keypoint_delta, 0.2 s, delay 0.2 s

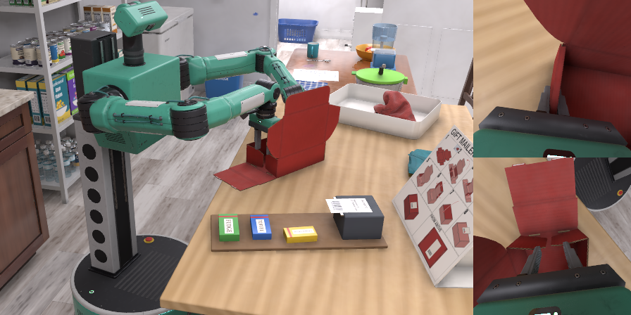R 103 758 1702, -1 100 0, -67 -1 74, 46. L 282 814 1830, 30 88 -37, -77 0 -63, 9. Base. Camera 838, 1 42 91, 100 -1 0

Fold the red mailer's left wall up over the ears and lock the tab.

R501514500503499493498501500 L500526503506497498499497492 B500500500
